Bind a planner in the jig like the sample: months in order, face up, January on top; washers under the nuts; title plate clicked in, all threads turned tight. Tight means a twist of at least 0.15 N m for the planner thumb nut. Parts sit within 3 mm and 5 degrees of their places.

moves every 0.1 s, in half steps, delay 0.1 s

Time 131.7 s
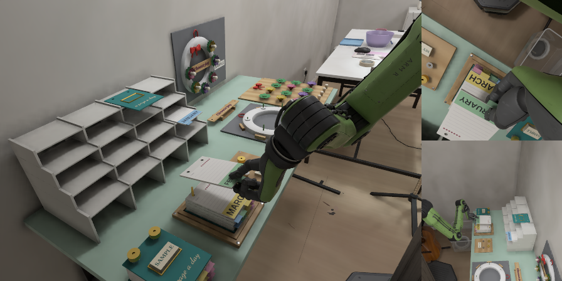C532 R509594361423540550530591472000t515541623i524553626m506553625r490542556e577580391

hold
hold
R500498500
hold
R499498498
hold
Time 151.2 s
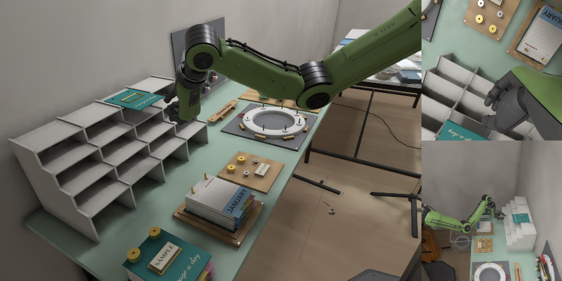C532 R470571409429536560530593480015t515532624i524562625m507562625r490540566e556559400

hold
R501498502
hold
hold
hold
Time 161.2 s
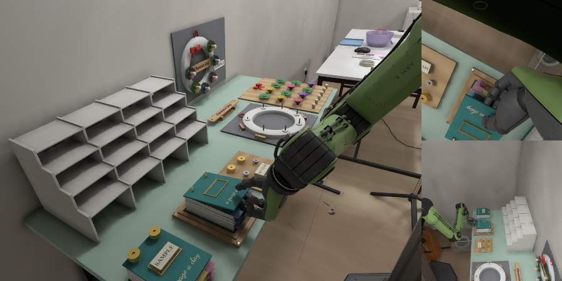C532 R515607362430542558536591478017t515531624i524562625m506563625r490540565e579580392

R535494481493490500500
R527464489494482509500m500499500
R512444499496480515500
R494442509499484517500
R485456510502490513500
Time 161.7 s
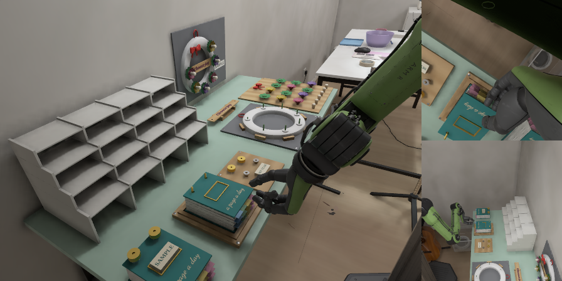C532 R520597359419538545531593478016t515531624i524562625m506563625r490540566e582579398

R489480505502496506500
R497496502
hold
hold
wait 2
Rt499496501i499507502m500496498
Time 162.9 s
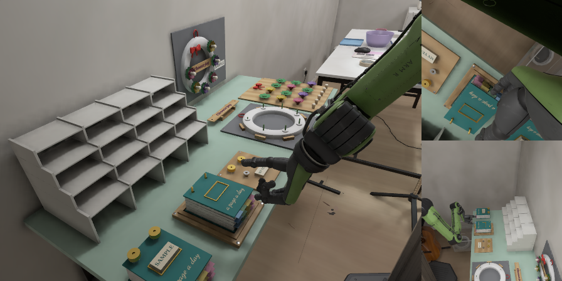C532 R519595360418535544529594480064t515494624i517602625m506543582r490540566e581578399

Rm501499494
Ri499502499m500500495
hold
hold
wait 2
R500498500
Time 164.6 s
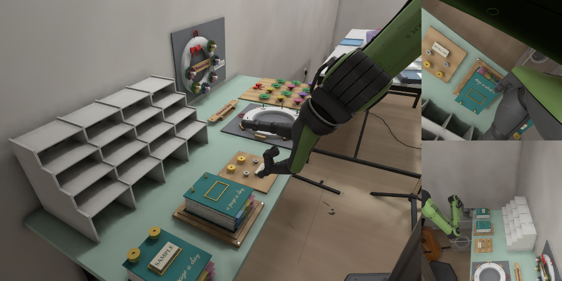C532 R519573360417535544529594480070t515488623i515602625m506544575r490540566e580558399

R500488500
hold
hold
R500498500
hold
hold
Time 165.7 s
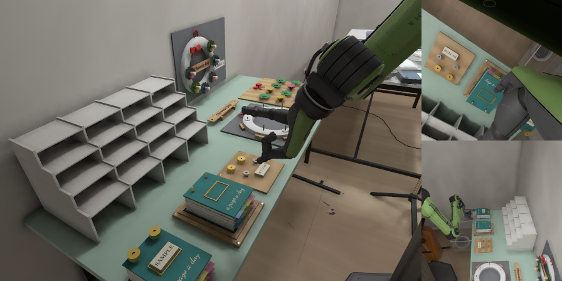C532 R521572375423535553527594477070t515488623i515602625m506544575r490540566e586556406

B500500477
hold
hold
hold
hold
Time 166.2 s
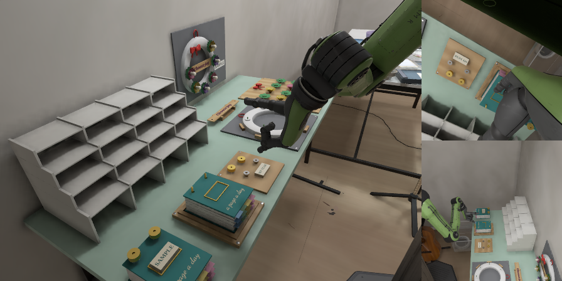C532 R521572378424535555526594476070t515488623i515602625m506544575r490540566e588556409

hold
hold
hold
hold
hold
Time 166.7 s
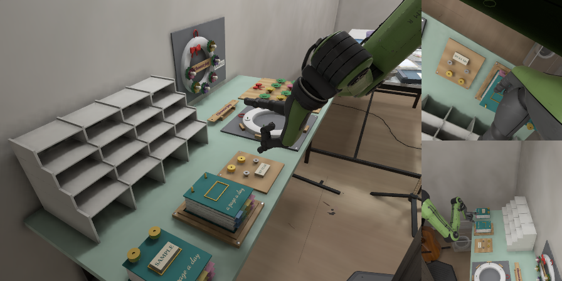C532 R521572378424535555526594476070t515488623i515602625m506544575r490540566e588556409

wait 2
R499512506490522507500t500512502i500493501
R496526512478544514500t500516501i500488501
R496534515473556518500t500515499
R495536518473564521500t500511494
R495536518471566522500t500511487i500494491
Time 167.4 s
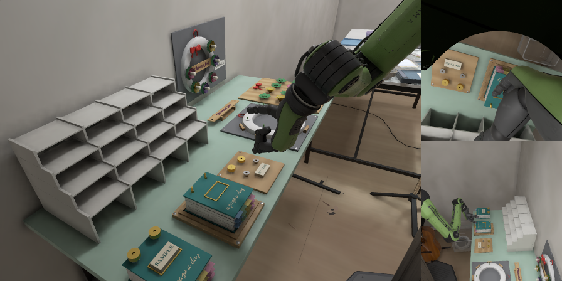C532 R521578381442538572504590456048t515504624i515590626m506544575r490540566e587555409

R496536515471566524500t500511484i500491486
R495536518472566526500t501510488i501490483
R496536519473566528500t501512493i501491488
R496536519473566528500i501490495
R495534518474564527500t500505499i501491499
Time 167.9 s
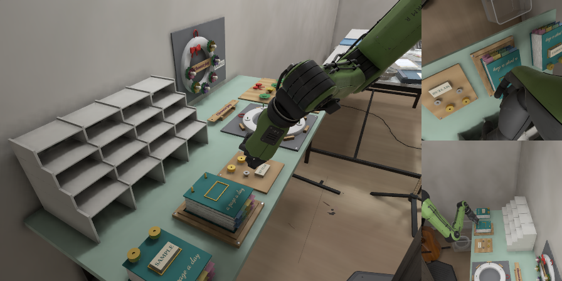C532 R521589388487552585447569450022t517522607i516575608m506544575r490540566e586553412

R493532519476564528500t500501500i501495500
R494532521477566530500t500499500i500497500
R496530519475566531500
R496530519478566532500
R496530522478566532500t500503499i501495498m500500499r500500499
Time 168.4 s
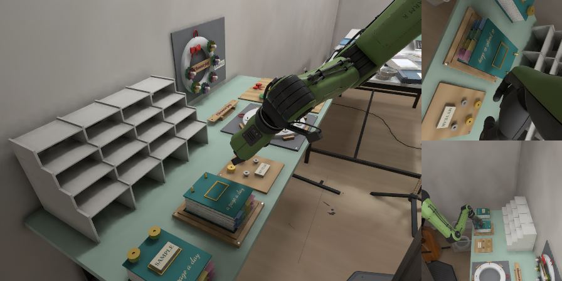C532 R521598392517569571412543479018t517523606i517569608m506544574r490540566e586551415

R497530521479566533500t500502500i500500499m501500500r500500501
R498528523479564533500m501500500r500500501
R498528523480564535500m500500501r500500501
R498528523480564535500i500501501
R498528523480564535500m499500500
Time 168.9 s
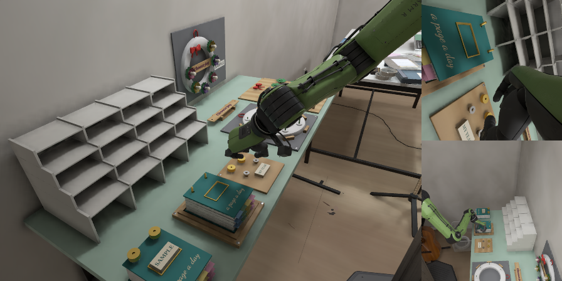C532 R521607397527587540407514532016t517525606i517569607m507544574r490540567e587550418

R499526524481564537500
R500524522482560534500
R502516513488540522500
R501506504495516511500
R501502502498506504500
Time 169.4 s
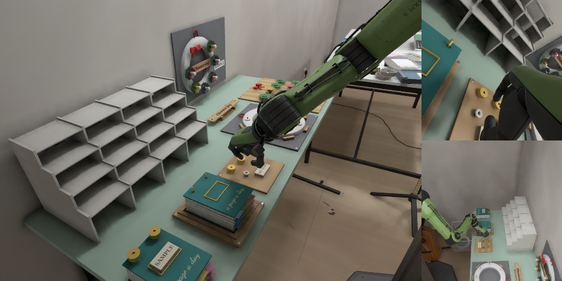C532 R520614401516598515431500572016t517525606i517569608m506544574r490540567e589549420

R501500502499504503500
R499502503499504503500
R499504503498506504500
R499504503497512507500
R501506504496516508500
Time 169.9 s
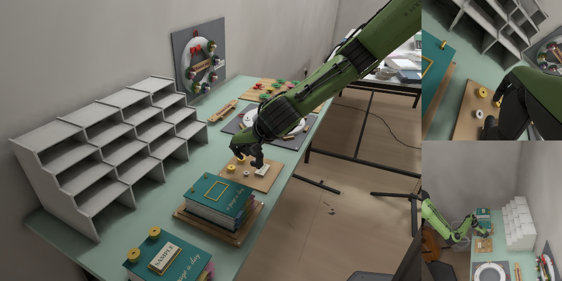C532 R520615402513598513435499576016t517525606i517569608m506544574r490540567e589549420

R502510506493522512500
R502516511491528516500
R502528513489530517500
R502536511488528515500
R502526506494516509500
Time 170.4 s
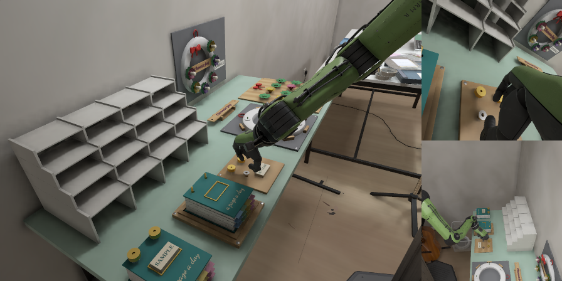C532 R520621404501600502457498590016t517525606i517569608m506544574r490540567e591551419

hold
R499500498500500500500
hold
hold
R500510500498500501500
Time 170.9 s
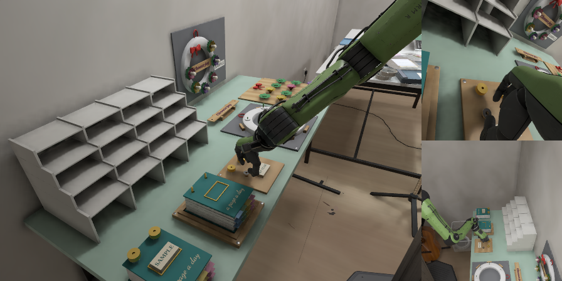C532 R520622404500600501459499591016t517525606i517569608m506544574r490540567e591551418

R500520500497500499500
R500522500
R500518500497500499500
R502510499
hold
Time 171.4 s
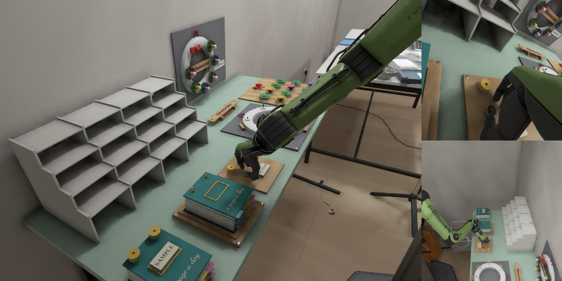C532 R520627404500600499459501591016t517525606i517569608m506544574r490540567e591552417

R500500500
hold
Rt501504500i501496500
Rt501505500i501495500
Ri500495500
Ri500495500
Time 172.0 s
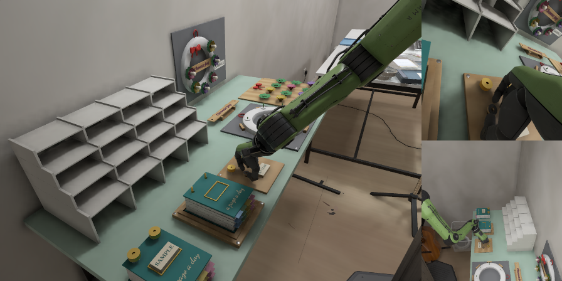C532 R520627404500600499459501591009t518530606i518564608m506544574r490540567e591552417

Ri500495500
Rt500501500i501495500
Rt500502500i501495500
Rt500504500i501495500
Rt500504500i500499499
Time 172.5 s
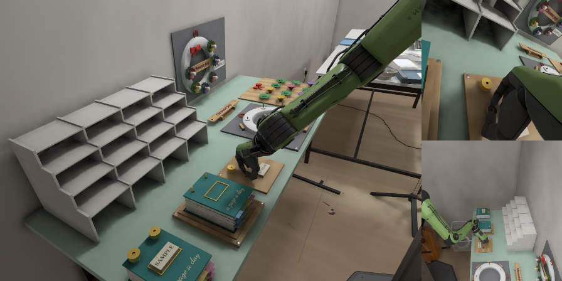C532 R520627404500600499459501591005t518531607i519559609m506543574r490540567e591552417

Rt500501499i500497498r500500499
Rt500503497i500495496m500500497r500500497
Ri501494497
R499496498t500504498i501493497m500500497r500500497
R493472493503496501500m500500497r500500497
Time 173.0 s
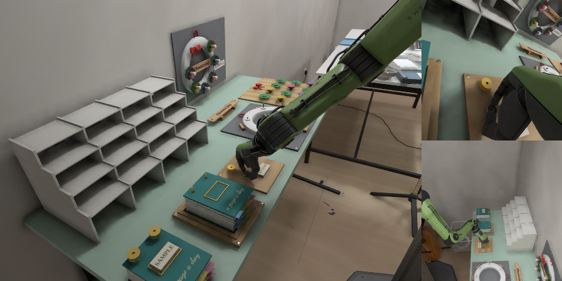C532 R520627404500600499459501591004t518532606i518560609m506544571r490540564e591552417

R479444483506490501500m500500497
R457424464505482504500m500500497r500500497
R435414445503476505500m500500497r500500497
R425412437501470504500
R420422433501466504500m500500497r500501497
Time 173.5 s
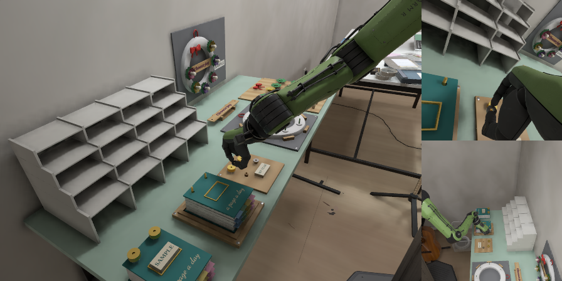C532 R504604392496600502440497580004t518532607i518559609m506544567r490540559e583549416

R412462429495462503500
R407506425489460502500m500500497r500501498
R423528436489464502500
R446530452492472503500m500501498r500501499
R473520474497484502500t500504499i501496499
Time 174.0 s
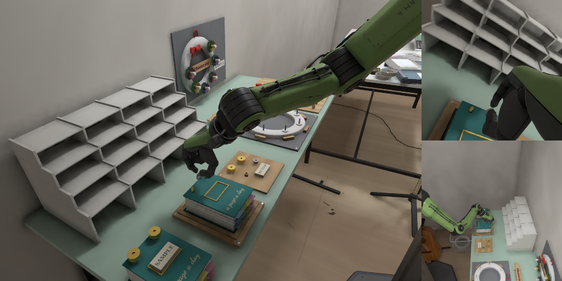C532 R484606375496600494418500558000t518536605i519553606m506544563r490542556e573552401

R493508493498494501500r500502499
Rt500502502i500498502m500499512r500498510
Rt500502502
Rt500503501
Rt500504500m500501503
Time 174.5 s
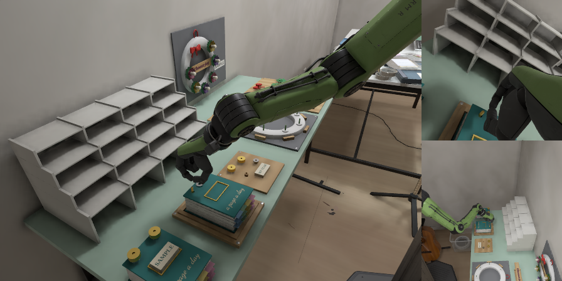C532 R484607375495600493418500557000t518538607i519552608m506543574r490540566e572552400

Rt500502500
Rt500501499i500497499
R503500512498514497500t500499499i500500499r500500499
R509500528497536492500t500493501i499508500
R514498539498552489500t499488501i498515500r500501500
R518496545501562490500t500487502i498515500r500500501
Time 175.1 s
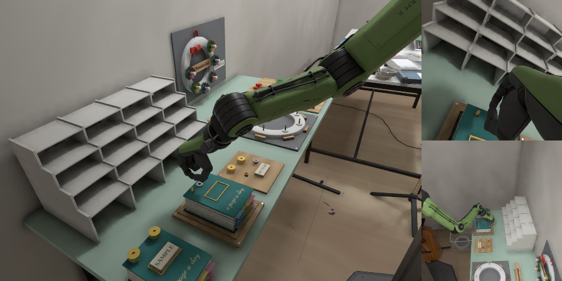C532 R485607379497600492429504571000t518536607i519555608m506544574r490540565e570551399

R522494548503566491500i499510500
R526488545504566492500t500496499
R526486538506558494500
R523486531507544496500
R515490519505526497500
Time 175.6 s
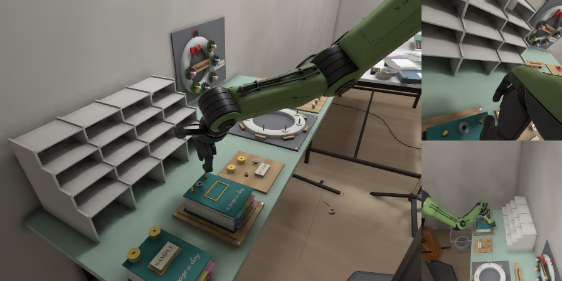C532 R492605390501600496480505598016t517525607i517568608m506544574r490540566e565548396

hold
hold
R500500500500500500500
B500500507
B500500522
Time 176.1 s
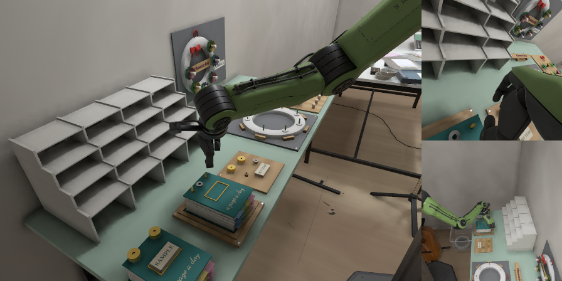C532 R493604392502600497488503599016t517525607i517568608m506544574r490540566e564548395

B500500538
R499498496 B500500544
B500500538
B500500521
R502500503
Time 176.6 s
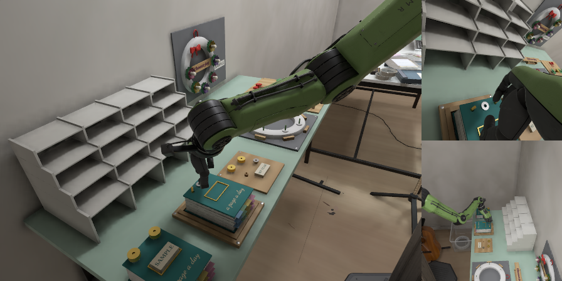C532 R489604369502600497475503597016t517525607i517568608m506544574r490540566e559548383

R502500506
hold
R499500498
hold
hold
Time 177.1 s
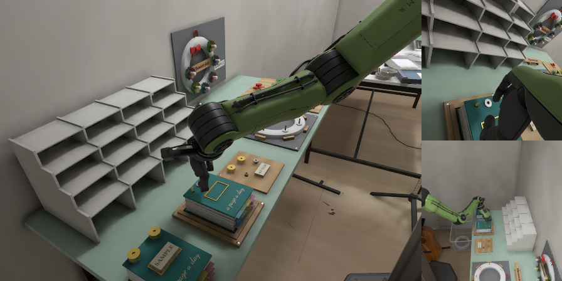C532 R489604370502600497475503597016t517525607i517568608m506544574r490540566e559548384

hold
R496508522503520501500
R492518542504538502500
R493526540504536502500
R498528530501526502500
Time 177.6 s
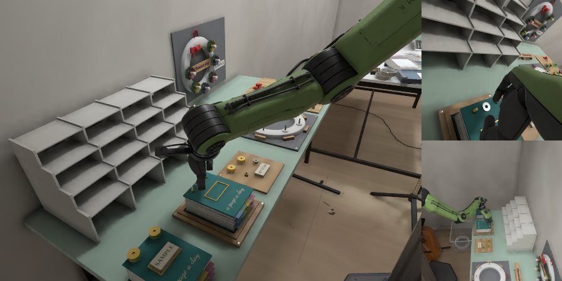C532 R487607377501600499495501600016t517525607i517568608m506544574r490540566e556546381

R501518516501516502500
hold
hold
hold
R500512500498498501500
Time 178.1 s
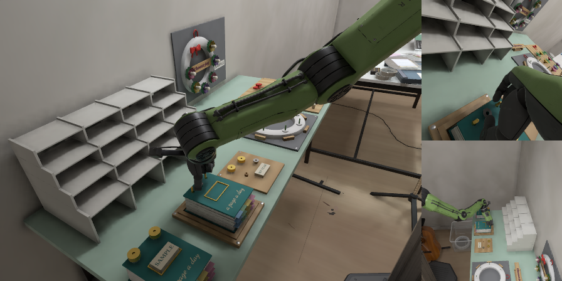C532 R488610379500600500502500600016t517525607i517568608m506544574r490540566e555545380

R500522500
R502524499497500499500
R499518498497500499500
R499510498
hold
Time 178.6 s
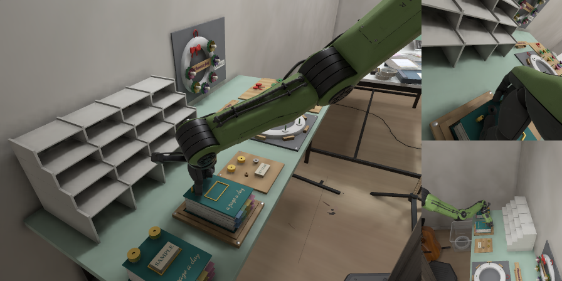C532 R487614379500600498502502600016t517525607i517568608m506544574r490540566e555546378

hold
Rt500505500i500495500
hold
Ri500495500
Ri501495500
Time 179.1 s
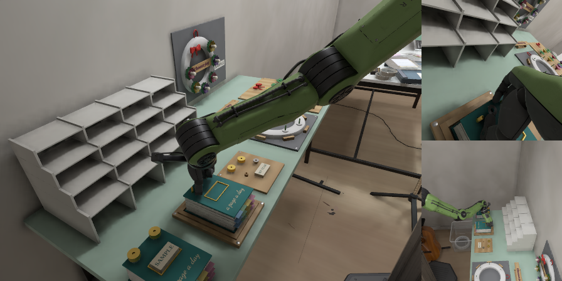C532 R487614379500600498502502600010t517529607i517565608m506544574r490540566e555546378

Rt500501500i501495500
Rt501502500i501494500
Rt500503500i500494500
Ri500497500
Rt500501499i500497498r500500499
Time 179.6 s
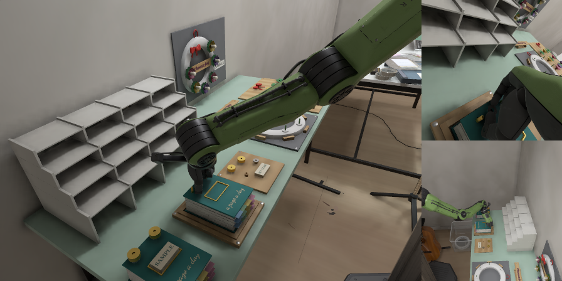C532 R487614379500600498501502600005t517531607i518559609m506544574r490540566e555546378

Rt501503498i501496497m500500497r500500497
R501498497500496500500
R499478496501488502500t500503498m500500497r500500497
R493464493502470506500m500500497r500500497
R490466485499448510500t499500499i501497498m500500497
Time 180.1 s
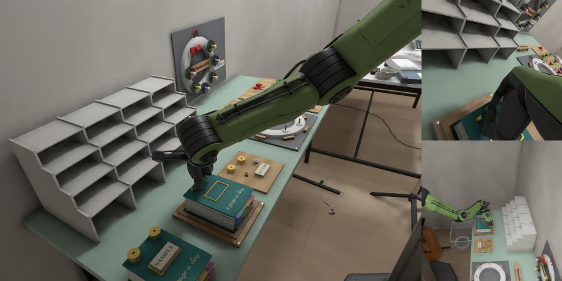C532 R486610378498600498490501599005t518532606i518559608m506544571r490540563e557547383

R492478481498442511500m500500497r500501497
R497492481498448508500
R497500485499466506500
R499502491499486503500
hold
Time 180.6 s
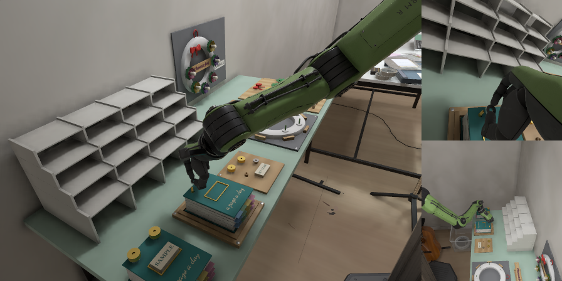C532 R485607374492600496453500588005t518531606i519559607m506544568r490541560e564549393

R500500500500500500500
hold
R497504499499498498500
R492510496499496498500
R491512497499494498500
R493512497499492498500
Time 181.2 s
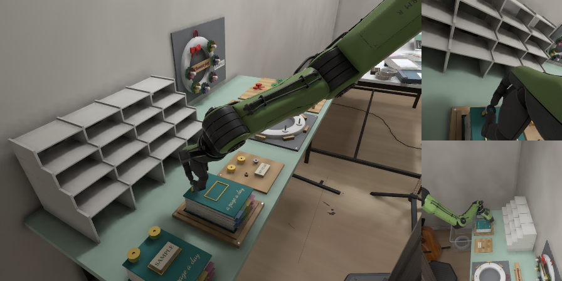C532 R484608374493600495451501587005t518531606i519559607m506544568r490541560e563549392

R499512498500492500500
R500510500500492500500
R501510502500494500500
R500510500500494500500
R500510500500494500500
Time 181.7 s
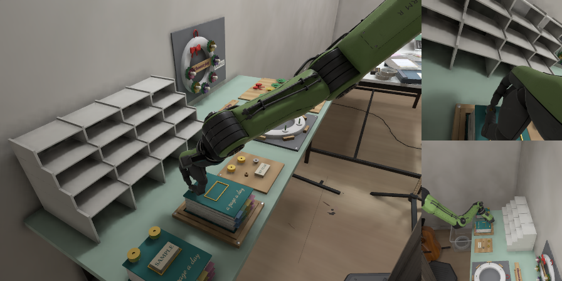C532 R483612373494600494445501584005t518531606i519559607m506544568r490541560e564549392

R500510500500494500500
R500508500500496500500
R500504500500498500500
hold
hold
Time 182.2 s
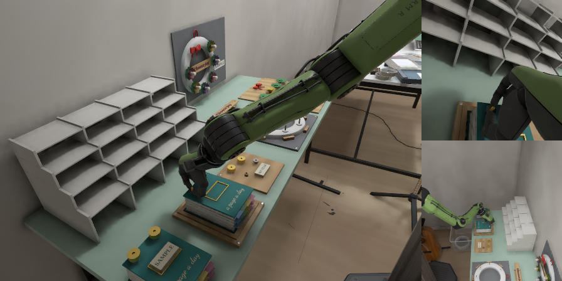C532 R483614373494600494442502582005t518531606i519559607m506544568r490541560e564550392

Rt500502499i500498500r500500501
Rt500501500i500499500r500500501
Rt500499500i500501500r500500499
R501494502t500497500i500502499r500500499
R505476511505498504500t500495500i500504499
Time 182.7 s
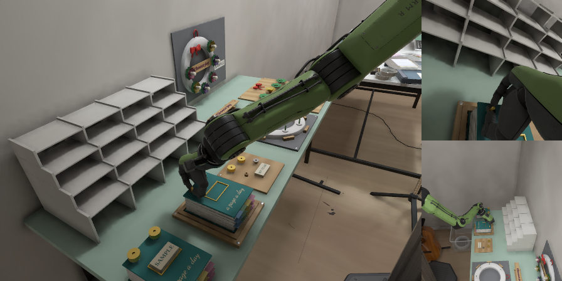C532 R483613373494600494442501582006t518530606i519560607m506544568r490541559e565550392

R511458524510494508500t499494500i499509500m500500502r500499503
R529446540517480511500t499496500m500500504r500499505
R545444549521464513500m500500505
R549454534518462509500i499502500m500500504r500500504
R543470514512470504500
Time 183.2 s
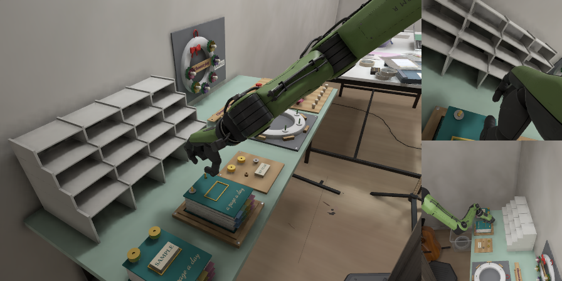C532 R492600384485599506426485566016t517525606i518568608m506544573r490540564e571541414

R523486502507484500500m500500502
Rm500500501
hold
hold
R503500501
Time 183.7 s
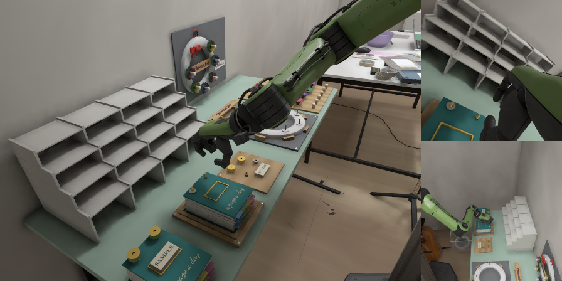C532 R494598384484598508422483560016t517525606i517569607m506544574r490540566e572538418

hold
B500500495
B500500481
B500500464
B500500455
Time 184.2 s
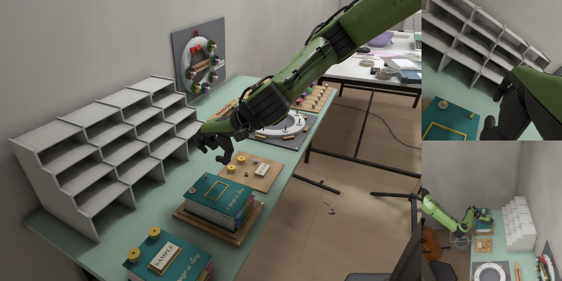C532 R498598395485598509426483565016t517525606i517569607m506544574r490540566e576538423

R502500503 B500500460
B500500475
hold
R497498495
hold
